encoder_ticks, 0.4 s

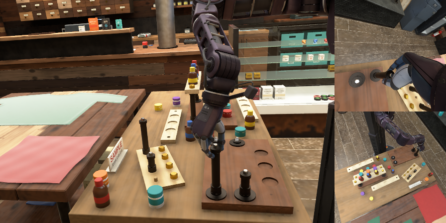R joints 93 33 -122 97 67 -52 76, 508 -107 151, -31 0 -95, 95 1 -31, 10, tips 14 23 104, 13 53 105, 5 38 52, -8 36 47, -18 35 43. Torso joints 775. Base. Camera 916 335 477, -50 -80 -34, -83 55 -7
3103,2419,660,3147,2811,1451,2908,10,14,23,104,13,53,105,5,38,52,-8,36,47,-18,35,43,775,0,0,2048

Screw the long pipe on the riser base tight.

3102,2400,660,3143,2808,1385,3087,0,17,58,86,20,21,87,5,38,52,-8,36,47,-18,34,43,775,0,0,2048
